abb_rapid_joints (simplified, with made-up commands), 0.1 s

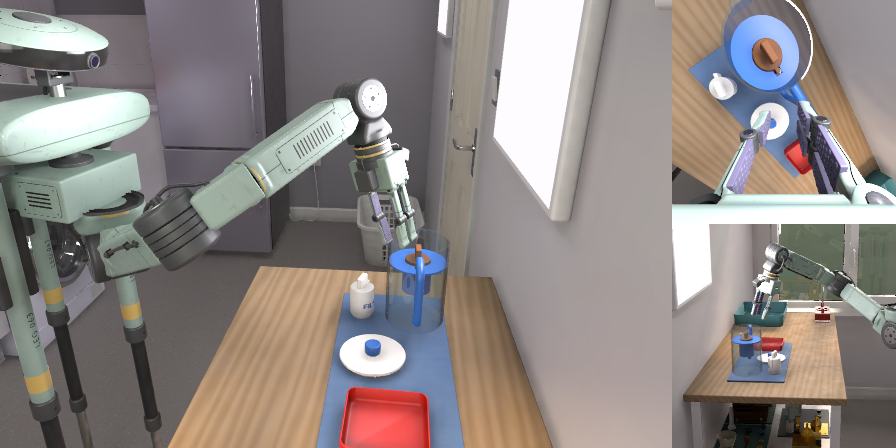R joints 37 113 -67 87 -80 103 -12, 767 103 233, 29 2 -96, 89 -38 26, 34. Torso joints 564. Base. Camera 946 -754 615, -30 87 -39, 95 32 0
MoveAbsJ [37.0,113.1,-66.6,87.3,-80.0,102.5,-12.3], v10, fine, tool0;
g_MoveTo 34.0;
Set_torso [563.7];
Set_base [0.0,0.0,0.0];

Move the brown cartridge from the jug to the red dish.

MoveAbsJ [28.2,113.6,-69.8,75.8,-77.9,107.7,-30.0], v500, fine, tool0;
Set_base [-0.2,0.0,0.0];
